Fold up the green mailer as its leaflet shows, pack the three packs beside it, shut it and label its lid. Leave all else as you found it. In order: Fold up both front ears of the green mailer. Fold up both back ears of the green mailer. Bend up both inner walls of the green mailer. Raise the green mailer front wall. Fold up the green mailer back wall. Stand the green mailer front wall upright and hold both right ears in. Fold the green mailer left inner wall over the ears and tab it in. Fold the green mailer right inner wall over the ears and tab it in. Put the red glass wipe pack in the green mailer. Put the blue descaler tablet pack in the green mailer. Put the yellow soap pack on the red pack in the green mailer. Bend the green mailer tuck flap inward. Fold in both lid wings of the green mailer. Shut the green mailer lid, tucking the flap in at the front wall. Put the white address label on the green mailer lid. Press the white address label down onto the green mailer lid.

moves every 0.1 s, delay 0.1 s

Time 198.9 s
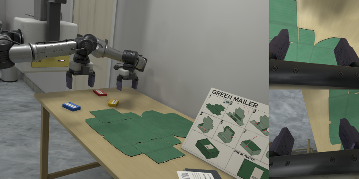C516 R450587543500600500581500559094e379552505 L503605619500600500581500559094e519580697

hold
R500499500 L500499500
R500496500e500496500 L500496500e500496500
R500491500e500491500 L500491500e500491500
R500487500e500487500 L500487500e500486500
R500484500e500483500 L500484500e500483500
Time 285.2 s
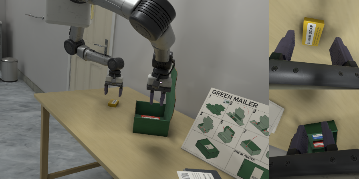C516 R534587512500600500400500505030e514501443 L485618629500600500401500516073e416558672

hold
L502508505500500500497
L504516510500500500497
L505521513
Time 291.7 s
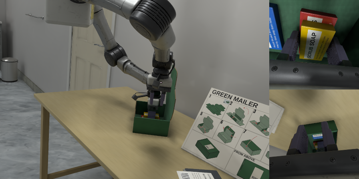C516 R534587512500600500400500505030e514501443 L539630585500600500505500600059e482562639

R503496507504500499500 L500472500
R504495508505500499500 L501460501500502500500
R504495508505500500500 L500454501500505500500e508492516
R505495508505500500500 L499452501500511500500e512489518
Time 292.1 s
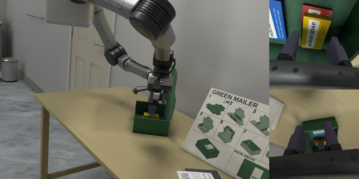C516 R535585515500600506400500505040e514501443 L539617585500600500507500600059e483560645

R506494509506500500500 L498453502500519500481
R507494510507500500500 L497457503500524501500
R508494510508500499500 L496461503500525501500
R508494510508500499500 L496462504500526500500
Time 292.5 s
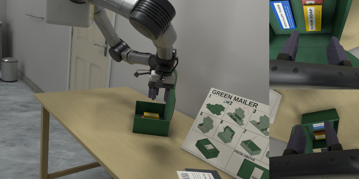C516 R538582519500599515400500505040e513501443 L538597586500600500536500593058e489554652

R508494510508500499500 L496462504500526500500
R510495510508500500500 L497462503500525501500
R512496508508500500500 L498462503500525501500e521474513
R514497505508500499500 L499463503500526500500e527464517
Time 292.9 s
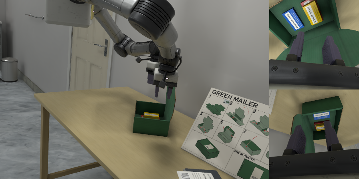C516 R542580524501596527400499504040e513501442 L536580588500600500569500573040e497545658

R515498504508500499500 L502464504500525500500e528460517
R514500503508500499500 L508466504500525500500e524465511
R514500503508500499500 L515468504500525500500e522465507
R513499502507500500500 L521470504500526501500e522462506
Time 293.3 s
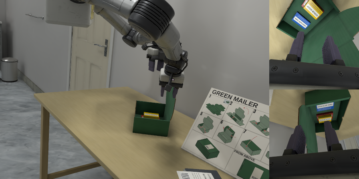C516 R548579525502592539400500504040e513502442 L538564590501600500591500541040e507529664

R511499502505500500500 L527473503500525501500e520466501
R509500501504500499500 L531480495500523500500
R508501500504500499500 L532488485500520500500
R508500500504500500500 L527496480500513500500
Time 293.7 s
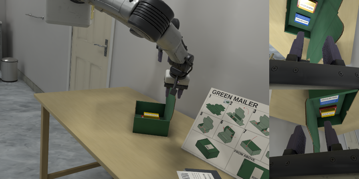C516 R553579526502589546400500504040e513503443 L551554589500600500600500505040e516517660

R508500501504500500500 L520502482500507499500
L510503489
hold
hold
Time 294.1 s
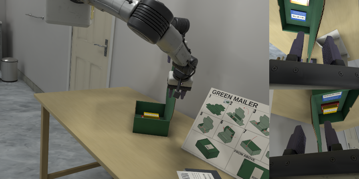C516 R555580527502587550400500504040e513504443 L558554583500600500600500495040e519516654

hold
R501506504 L501507500
R502513507 L501514500500500501500
R502519511 L501520500
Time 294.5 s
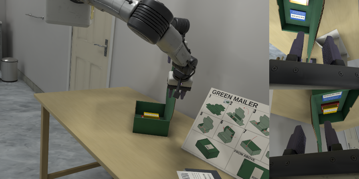C516 R556581528502587550400500504040e514506445 L558556583500600500600500495040e519518654

R502521512500501501482 L502522499500500500482
R501520511e509510514 L501522500500500500500
R501518510 L500519500
R501514507 L500514500
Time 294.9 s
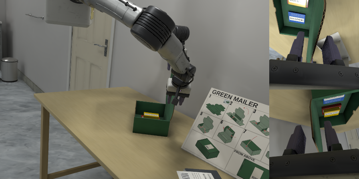C516 R556590533502587550400499505040e517511450 L559565583499600500600501495030e517522653

R500510505 L500510500500500500474
R500504503500500500467 L500506500
hold
hold
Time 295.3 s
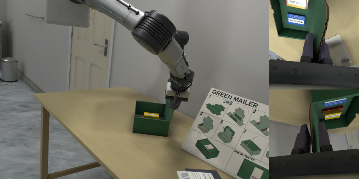C516 R556594535502587550400499505015e517512452 L559569583499600500600501495004e517523653

hold
hold
L500500500500500499500
L498500500499500494500
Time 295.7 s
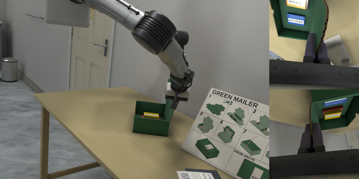C516 R556594535502587550400499505003e517512452 L559569583499600500600501495003e516523653

L497500500499500487500
R500500500500500500500 L496501500499500481500
L495501501499500477500
L494502501499500475500
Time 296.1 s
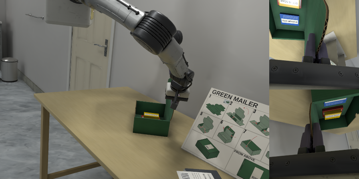C516 R556593535502587550400500505002e517512452 L557569583521598499598479496003e513525659

L494503501499501475500
L495503500499501475500
L496504500499500475500
L496505501499500475500
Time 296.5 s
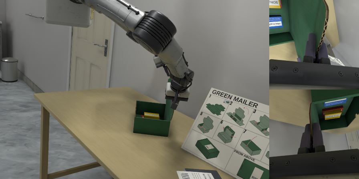C516 R556594535503587550400500505003e517512452 L555570583552585498585448496003e509529663

L496505501499500475500
L497505501499500476500
L498506501499500476500e487514501
L498506501499500475500e487514499
